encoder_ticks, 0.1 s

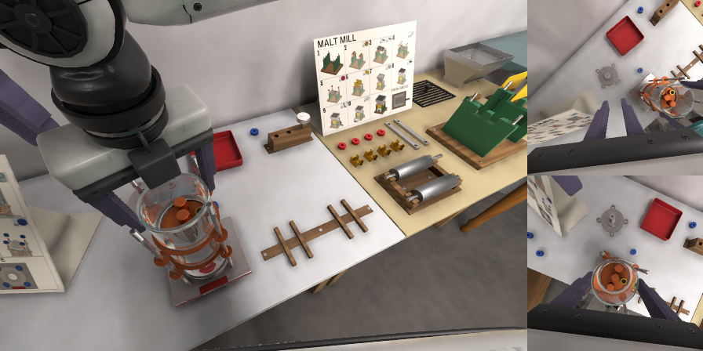R joints 119 -2 -93 99 109 -77 65, 332 114 246, 14 10 -98, 57 -82 0, 102. L joints 135 61 -107 112 113 -97 36, 403 279 319, 14 -4 -99, -26 -97 0, 29. Torso joints 381. Base. Head -4 51. Camera 146 -5 524, 63 -4 -78, -7 -100 0
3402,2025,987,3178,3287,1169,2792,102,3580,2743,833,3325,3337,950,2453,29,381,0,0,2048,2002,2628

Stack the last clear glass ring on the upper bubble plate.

3401,2025,988,3179,3286,1169,2786,120,3580,2743,833,3325,3337,950,2453,29,381,0,0,2048,2002,2628
